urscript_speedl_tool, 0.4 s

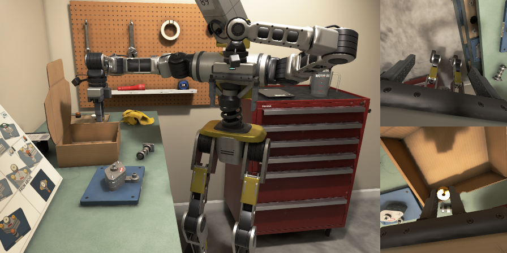R -333 318 1074, 0 100 1, -2 -1 100, 23. L 126 205 843, 0 100 0, -93 0 38, 110. Base. Camera 472, 0 31 95, 100 -1 0

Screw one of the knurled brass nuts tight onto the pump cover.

speedl(in_tool([-0.098, -0.210, 0.032, 0.00, -0.02, -0.41]), a=5) # right
rq_move(215) # right
speedl(in_tool([0.000, 0.000, 0.000, 0.00, 0.00, 0.00]), a=5) # left
rq_move(0) # left
set_base([0.000, 0.000, 0.000])
